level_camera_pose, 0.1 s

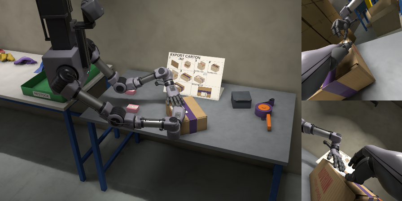R 93 1125 1624, 21 53 82, 13 -85 52, 23, tips 16 26 125, 22 64 125, 5 64 125, -11 40 66, -27 38 59. L 65 1194 1796, 7 98 -20, -25 21 94, 30, tips 56 -104 75, 30 -143 97, 5 -155 100, -20 -144 98, -44 -122 85. Base. Camera 2043, -4 54 84, 100 7 0
R523781656521553582513415552023t500500500i500500500m500500500r500500500l500500500 L516799699507598480475521594030t500500500i500500500m500500500r500500500l500500500 B500500500

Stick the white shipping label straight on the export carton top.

R521777647521553582513415551021t500502500i500499500m500499500 L516800699505598483473517595015i499504503m500512511r500502503
